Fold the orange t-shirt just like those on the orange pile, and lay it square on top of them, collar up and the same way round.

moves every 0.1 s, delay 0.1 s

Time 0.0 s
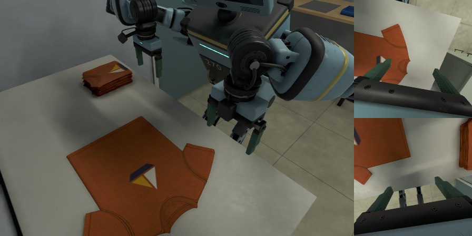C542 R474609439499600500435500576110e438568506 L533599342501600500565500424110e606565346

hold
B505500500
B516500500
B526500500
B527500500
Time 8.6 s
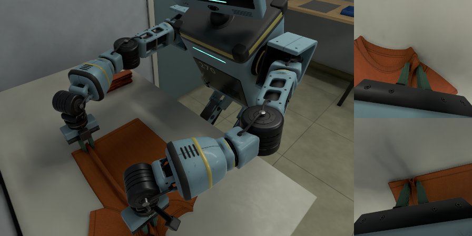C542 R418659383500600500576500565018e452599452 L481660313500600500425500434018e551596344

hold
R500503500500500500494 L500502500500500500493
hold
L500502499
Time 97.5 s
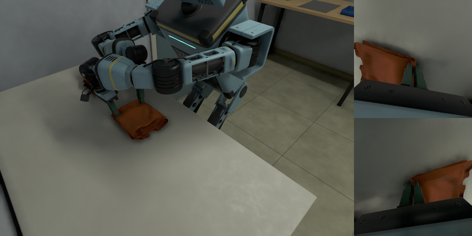C542 R459657449501596472564477426007e407621521 L436657429525596492436523574007e493596406

R501490498502500502500 L502491498502500501500
R502490498 L501490498502500501500
R502489498502500501500 L501488498502500502500
R502488498502500502500e500488489 L502487498502500502500
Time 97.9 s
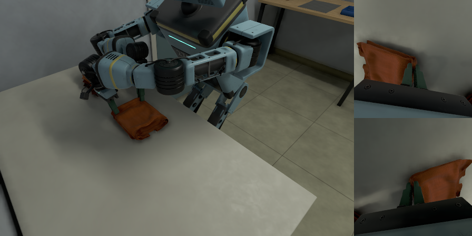C542 R460653449499597474564480426007e407618517 L436653428523597495436519574007e495594403

R502487497502500502500 L502487497502500502500
R502486497502499502500 L502487497502500502500
R502485497502499502500 L501486498502500502500
R501485498503500502500 L502485498503500502500
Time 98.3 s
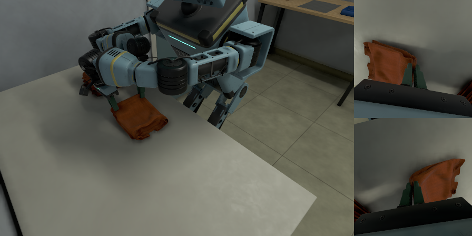C542 R460647447497597477565485426007e408613512 L437647426520598497435515575007e497592399

R502485497503500502500e501480488 L502484497503500502500e507490493
R502484497503500502500e500472490 L502484497503500502500
R502483497503500502500e502474489 L502483497503500502500
R502482498503500503500e502475490 L502483497503500502500
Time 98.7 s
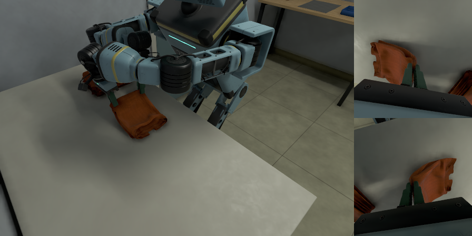C542 R461640446494598481565490425007e408605507 L438640425517599502435510575007e500588396

R502482498503500503500e503472490 L502482498503500502500
R501481497503500502500e504474491 L501481498503500503500
R501481497503500502500e504474493 L501481497503499503500
R500480498503497503500e504469496 L501480496503497503500
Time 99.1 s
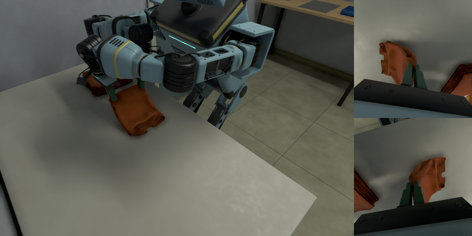C542 R462632445490598486566496425007e409593503 L439632424513599506434504575007e502585393

R498480500503494503500e504473498 L502480495503495503500
R497480500503493503500e503475500 L502480495503493503500
R496480500503493503500 L502480494503493503500
R495479499503493503500e505475501 L501479494503493503500
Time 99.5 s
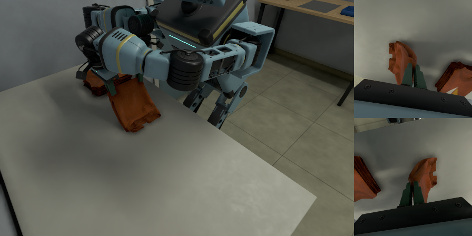C542 R461623445486598489572502430007e411582502 L439623422508599511428498570007e506581390

R494481500503493503500e504473505 L500481494503492503500
R491479500503490504500e504473507 L500479494503490503500
R489479501503487504500e502480508 L501478493503487504500
R487480501503485504500e501482510 L501480492503485504500
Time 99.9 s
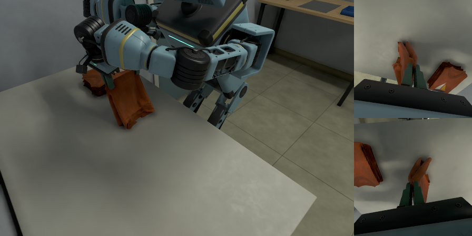C542 R458614445482598491580509441006e413571503 L440615420501599516420491559007e509578387

R485481500502485504500e502478513 L500481492503485504500
R484481500502485504500 L499481492503485504500
R483481500502485505500 L498482492502485505500
R483483498502485505500 L497483493501485505500
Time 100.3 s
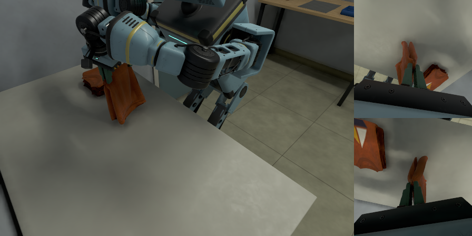C542 R451606445479597491591516461006e414563508 L440606416491598519409484539007e514575384

R482484497501485505500 L497483493501485504500
R481486497501485505500 L497485493502485504500
R480487497501485505500 L496487494501485505500e510492496
R479488496501485504500 L496488494501485505500e509490497
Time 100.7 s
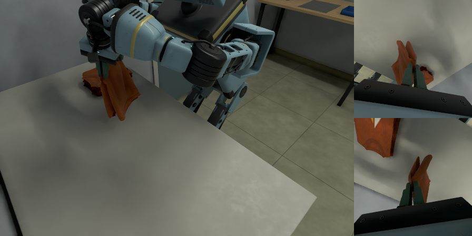C542 R443599444474596487596524482006e413561512 L438599413480596518404477517007e518572382

R479489495500485504500 L496489494501485504500
R479490495500485505500 L495490494500485504500
R479492494500485505500 L495492495500485504500
R480493493499485504500 L496492495500485504500
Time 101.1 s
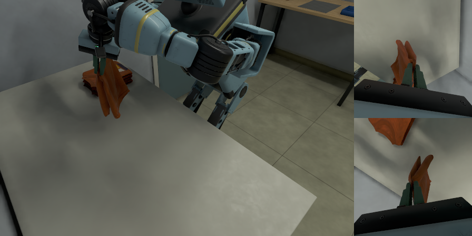C542 R434595442471594482595530504006e411562515 L436595411470595512405471496006e521568381

R480494493499485503500 L496493496499485504500
R480494493499484504500 L496494497499485504500
R480495493499485504500 L496495497499485503500
R482496493499485503500 L496495497499485503500
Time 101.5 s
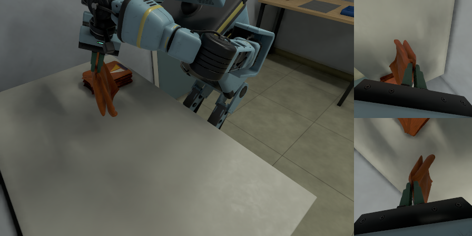C542 R426592439471592474590535525006e409564519 L435592409463593504410465475006e523566381

R482496493499485503500 L497496499499486503500e501489504
R484496493499488503500 L497496499499488503500e500491504
R487497494499490502500 L496496499499490502500e498494504
R488497494498491502500 L496497499499491502500
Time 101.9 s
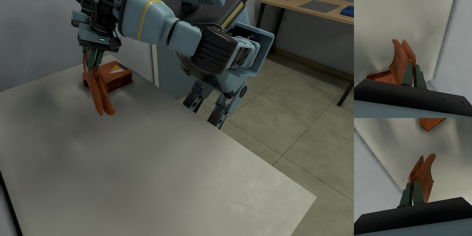C542 R418590436473591467582539542006e407566522 L433590408459591495418461458006e523562382

R488497494498492502500 L496498499499492502500
R489498494499492502500 L497499499499492502500
R491498495499492501500 L498498499499492501500
R495499497500495501500 L499498500500495501500
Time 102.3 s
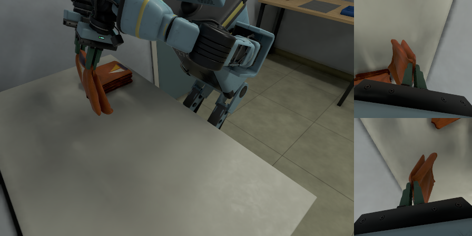C542 R413589433475589462575542551006e406568523 L431590408458590488425458449006e522561383

hold
L500500500500500500500
hold
hold
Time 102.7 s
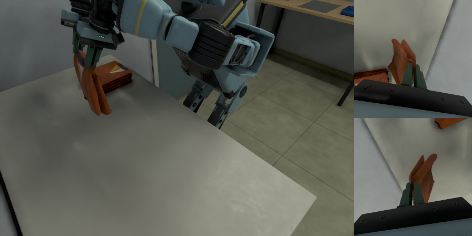C542 R413589433476589462573543553006e406568523 L431589408458590487427458447006e522560384

hold
hold
hold
hold
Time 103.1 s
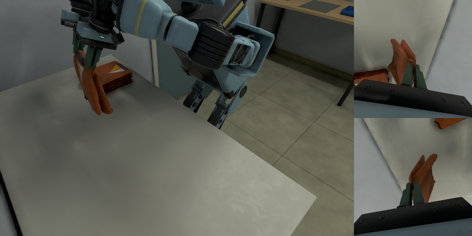C542 R413589433476589462573543553006e406568523 L431589408458590487427458447006e522560384

hold
hold
hold
hold
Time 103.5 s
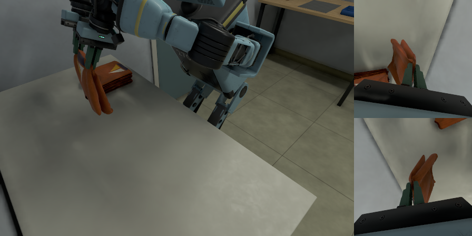C542 R413589433476589462573543553006e406568523 L431589408458590487426458447006e522560384

hold
hold
hold
hold
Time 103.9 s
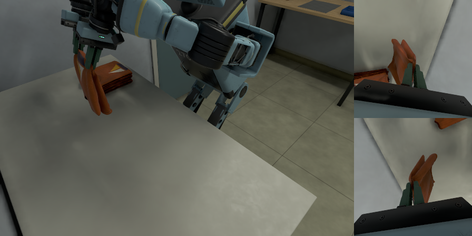C542 R413589433476589462573543553006e406568523 L431589408458590487426458447006e522560384

hold
hold
hold
hold
B498500495
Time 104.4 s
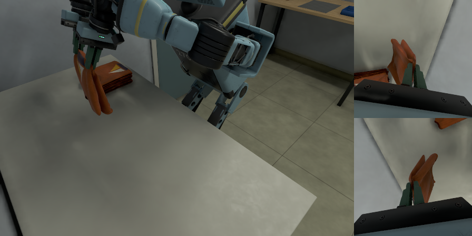C542 R413589433476589462573543553006e406568523 L431589408458590487426458447006e522560384

B495499483
B490497467
B485496453
B481495442
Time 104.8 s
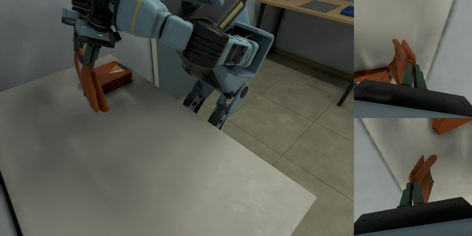C542 R410589440474589463576542549006e408568531 L428589414457590489424458451006e517560387

B479494434
L501499500 B478494430
B478495430
B479495433
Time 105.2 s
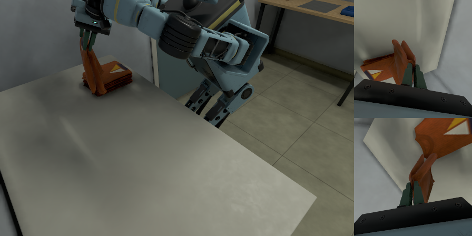C542 R405589474467589469584543534006e421568563 L418589445456590497416458466006e500560401

B481495440
B484496450
B489497462
B494498477
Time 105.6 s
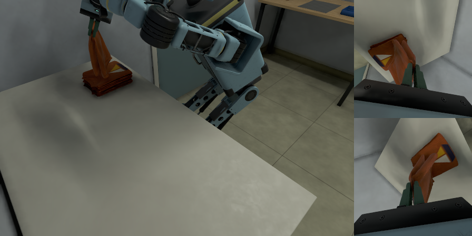C542 R407589506462589475589543518006e438568591 L414589476456590505411458482006e486560417

hold
hold
hold
hold
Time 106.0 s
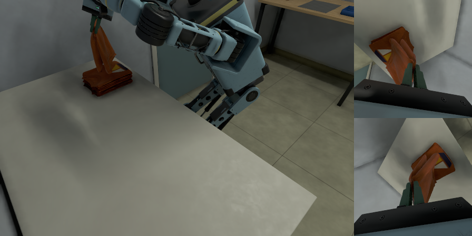C542 R408589513461589476589543515006e443568596 L413589482456590507411458485006e483560420

hold
hold
R500500500
hold
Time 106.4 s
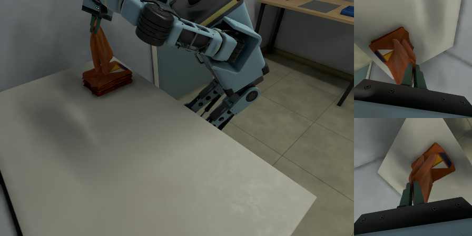C542 R408589513461589477589543515006e442568596 L413589482456590507411458485006e484560420

hold
hold
R496500497500499500500 L498500498500499500500
R492500494500498501500 L495499495500498501500
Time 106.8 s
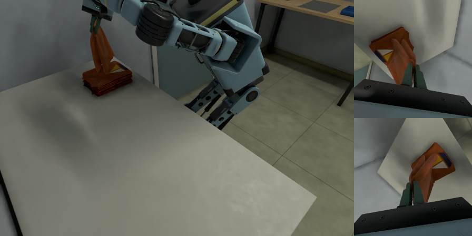C542 R408589513461589477589543515006e443568596 L413589482456590507411458485006e484560420

R489500491499496501500 L492499492499497502500
R487499490499495501500 L491499490499495502500
R484498488499495502500 L490499489500494502500
R482498486499494503500 L489499488500494502500
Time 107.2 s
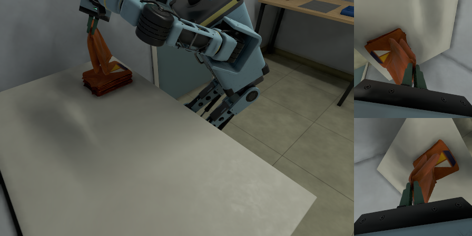C542 R403589509462589474588543519006e442569593 L410589479454589504412456481006e483560420

R480499485500493503500 L488499486499494502500
R479500483499493503500 L487499486499493502500
R478500482499493503500 L486499485499492503500
R477500482499492503500 L485500485499491504500
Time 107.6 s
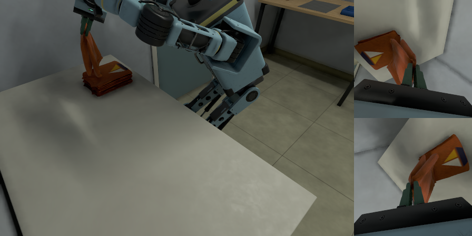C542 R395588503461587469584547527006e440570587 L405588473452588499416453473006e483561420

R476500481498491504500 L485500484498491504500
R476501481498491504500 L485501484498491504500e498499504
R476503481498491504500 L485502485498491504500e499498504
R477503480497491505500 L486503485498491504500e498500504
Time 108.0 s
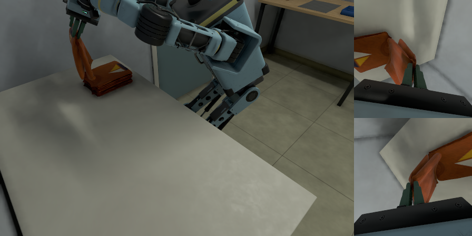C542 R385588495462585463578551537006e439572578 L398589466448585490423448463006e482561422

R478504481497491505500 L487504486498491504500e498501504
R480505482497492505500 L487505487497492505500
R481506483497492504500 L488505488497492505500
R483505485497493504500 L490505489497492504500
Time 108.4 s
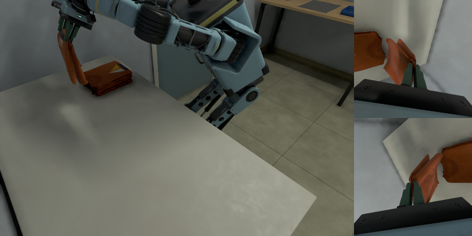C542 R375590486462580454569558544006e439574569 L392590460444581481431442456006e482561424

R485504486498493504500 L491504491498493503500
R487504488498494503500 L492504492498494503500
R489503490498495502500 L493504493498495503500
R491503492498497502500 L494503494498496502500
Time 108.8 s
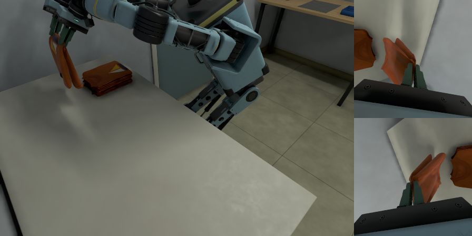C542 R368592480463577448561562549006e441576560 L388592456443577472439437451006e480562426

R495501495499498502500
hold
hold
hold
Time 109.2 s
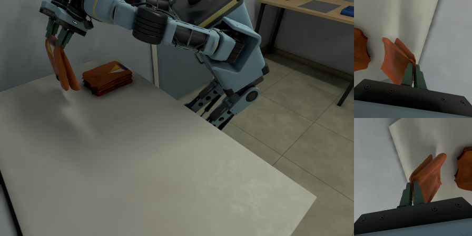C542 R366593478464575445558564550006e442576555 L387593455443576469442436450006e479563427

hold
hold
hold
hold
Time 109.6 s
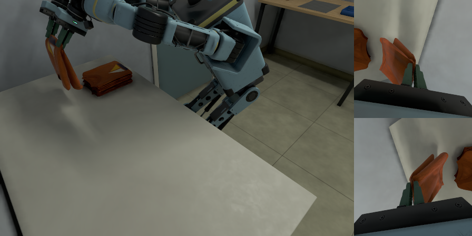C542 R366593478463575445558564550006e442576555 L387593455443576469442436450006e479563427

hold
hold
hold
hold
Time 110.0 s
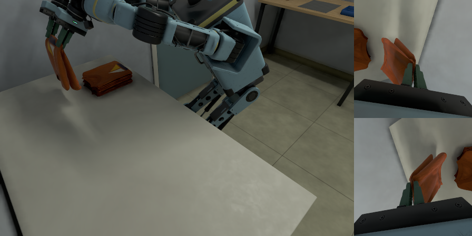C542 R366593478463575445558564550006e442576555 L387593455443576469442436450006e479563427

hold
hold
hold
hold
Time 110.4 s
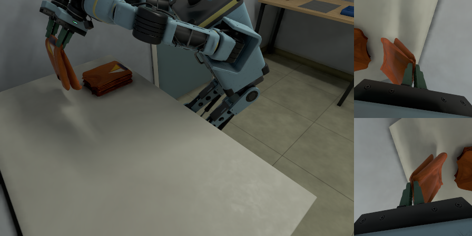C542 R366593478463575445558564550006e442576555 L387593455443576469442436450006e479563427

hold
R501503500 L501503500
R503506500500499500500 L503506501500499500500
R503509500 L504508501
R504509500500499500500 L504509501500499500500
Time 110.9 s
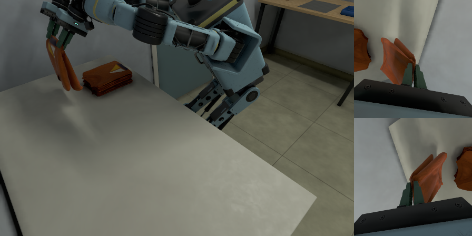C542 R366594478464575445558564550006e441577557 L387594455443576468442436450006e479563426

R505510501500499500500 L505510501
R505510502500499500500 L506510502500499500500
R506511502500499500500 L507510503500499500500
R507511504500499500500 L508511504500498500500
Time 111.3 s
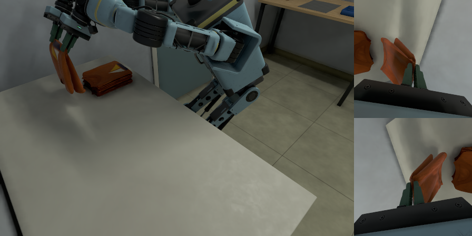C542 R368598478464576445557564551006e439580561 L389599456443576468443436449006e479565425

R508510506500498500500 L509510506e501498499
R510509507 L510509509
R512509509 L512508510
R513508511500499500500 L513508511501499500500
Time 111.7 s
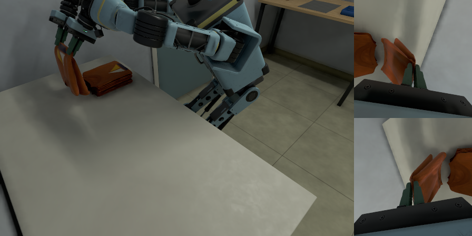C542 R372603481465575444556564552006e438584568 L393603458444576467444436448006e480564424

R513506512 L514507512
R514506513 L515506514
R515506514 L515506515
R515505515 L515506515
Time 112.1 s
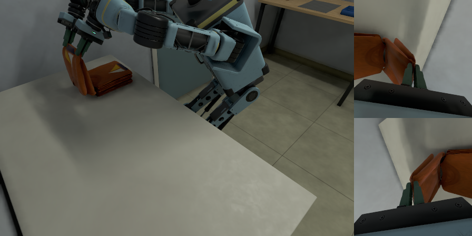C542 R378606486466575444556564553006e437587579 L399606463444576467444436447006e480565423

R515505515 L515506515
R516505515 L515505515
R516506515 L516506515e499497505
R516506515 L516506516e499496506
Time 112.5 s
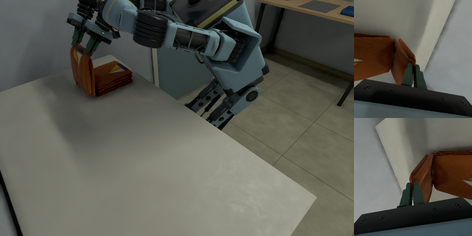C542 R384608492466575444556564552006e437589589 L406609470444576467444436447006e479565424

R516507515 L516507516e498498506
R516508515 L516508515499500500500e497500507
R516509515499500501500 L516510515499500501500e497500507
R516510515 L515510515
